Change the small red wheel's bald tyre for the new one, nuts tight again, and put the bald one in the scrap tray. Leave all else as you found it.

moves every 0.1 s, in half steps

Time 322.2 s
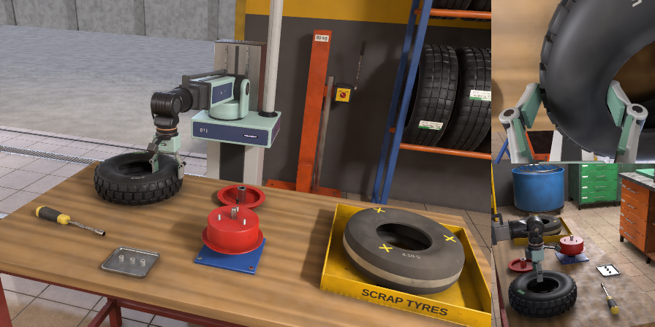C523 R446628526500600500402500522075e452573550

R498402499
R497372501
R503342497
R510332491
R534342468
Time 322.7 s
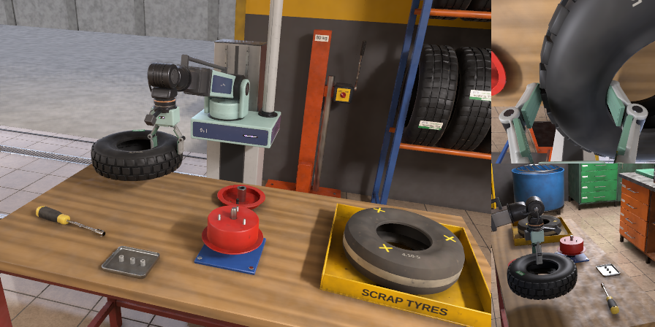C523 R446604525502600500403502523075e452553548

R562368440
R590410410
R608448391
R618476382
R622492377
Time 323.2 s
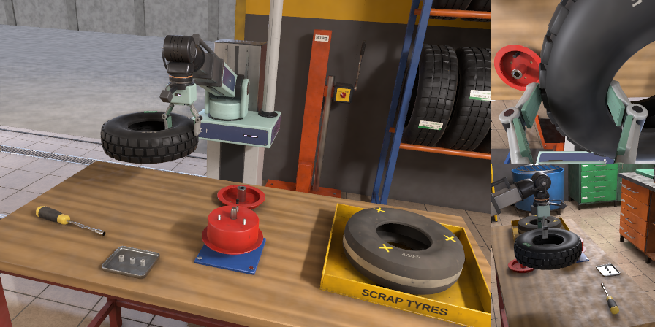C523 R460586511502600500403502523075e465538532

R624496376
R624496376
R624494376
R624496376
R624496376
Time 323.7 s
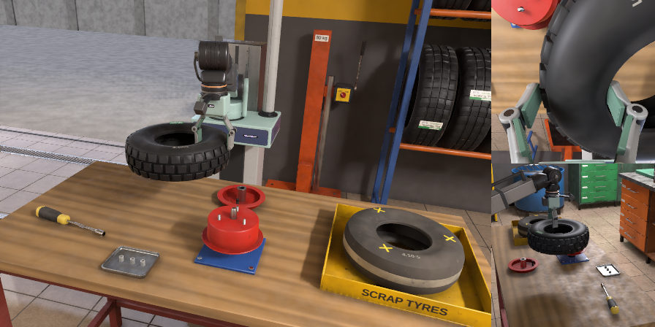C523 R487586483503600500403503523075e486537507

R624494376
R624494378
R620494383
R607494395
R593494407
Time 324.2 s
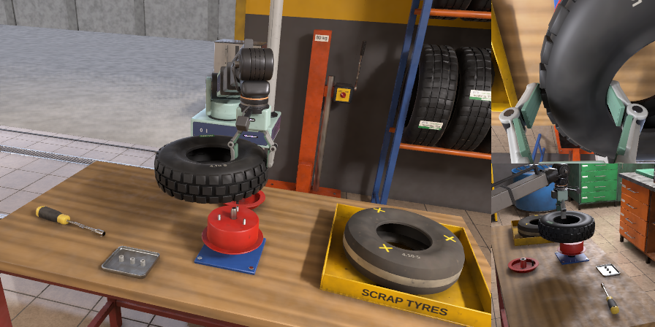C523 R512586459503600500403503522075e507536483

R577504422
R563516436
R545536455
R528550472
R513554488
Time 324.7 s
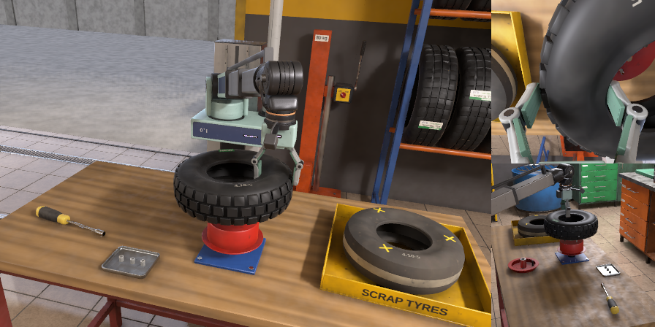C523 R524592446503600500403503522075e518540471

R506546496
R502528501
hold
hold
hold
